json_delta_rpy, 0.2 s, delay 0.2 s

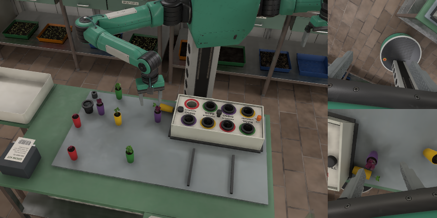R 467 -404 164, 0 0 -100, 7 -100 0, 67. L 398 330 338, 0 0 -100, 0 -100 0, 110. Base. Camera 1403 -512 1110, -68 12 -73, 17 99 1

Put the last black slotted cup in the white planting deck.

{"right": {"position": {"x": -19.5, "y": -43.7, "z": 4.6}, "rotation": {"roll": 0.2, "pitch": -0.1, "yaw": 1.4}}}
